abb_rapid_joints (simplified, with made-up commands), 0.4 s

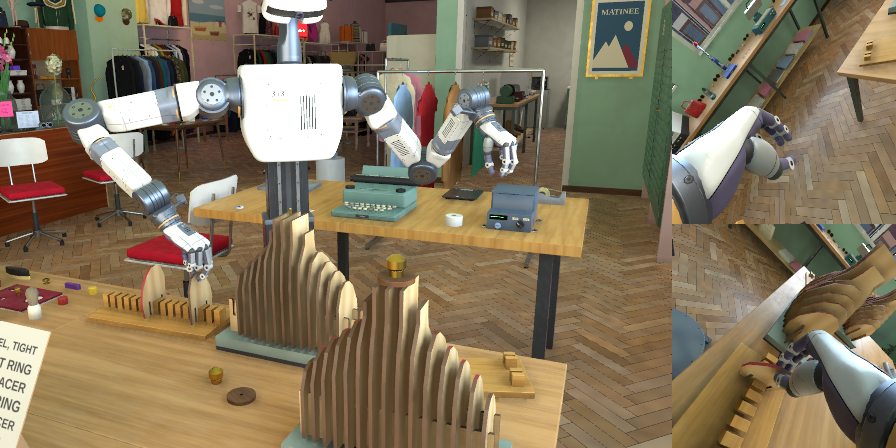R joints 15 83 -57 120 84 -26 -35, 346 -293 134, 0 0 -100, 51 86 0, 5, tips 16 39 124, 21 59 125, 4 58 125, -10 40 66, -21 39 59. L joints -25 37 66 132 53 -100 11, 284 547 346, 0 0 -100, -88 -47 0, 23, tips 15 -28 124, 23 -66 126, 6 -66 125, -10 -40 66, -22 -39 60. Torso joints 814. Base. Camera 1807 -250 637, -94 20 -26, 21 98 -1
T_ROB_R: MoveAbsJ [15.4,83.1,-56.9,119.9,83.5,-25.5,-34.7], v10, fine, tool0;
T_ROB_R: g_MoveTo 5.0;
T_ROB_R: Set_thumb [15.6,38.6,124.0];
T_ROB_R: Set_index [21.4,59.2,125.4];
T_ROB_R: Set_middle [4.1,58.0,124.7];
T_ROB_R: Set_ring [-9.7,40.0,65.9];
T_ROB_R: Set_little [-21.1,38.8,59.2];
T_ROB_L: MoveAbsJ [-25.3,37.1,66.4,131.6,52.7,-100.1,10.7], v10, fine, tool0;
T_ROB_L: g_MoveTo 22.7;
T_ROB_L: Set_thumb [14.8,-28.0,124.5];
T_ROB_L: Set_index [23.4,-65.6,125.7];
T_ROB_L: Set_middle [6.1,-65.7,125.1];
T_ROB_L: Set_ring [-10.0,-40.2,65.9];
T_ROB_L: Set_little [-21.6,-39.3,60.0];
Set_torso [814.0];
Set_base [0.0,0.0,0.0];

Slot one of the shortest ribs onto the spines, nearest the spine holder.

T_ROB_R: g_MoveTo 0.0;
T_ROB_R: Set_thumb [15.0,47.9,121.9];
T_ROB_R: Set_index [21.4,55.9,124.3];
T_ROB_R: Set_middle [3.9,53.4,122.5];
T_ROB_R: Set_ring [-9.8,40.1,65.8];
T_ROB_R: Set_little [-20.9,38.8,59.1];
T_ROB_L: g_MoveTo 22.9;
T_ROB_L: Set_thumb [14.8,-27.0,124.6];
T_ROB_L: Set_index [22.7,-65.7,125.7];
T_ROB_L: Set_middle [6.1,-65.8,125.0];
T_ROB_L: Set_ring [-10.5,-39.8,66.7];
T_ROB_L: Set_little [-21.4,-39.3,60.1];
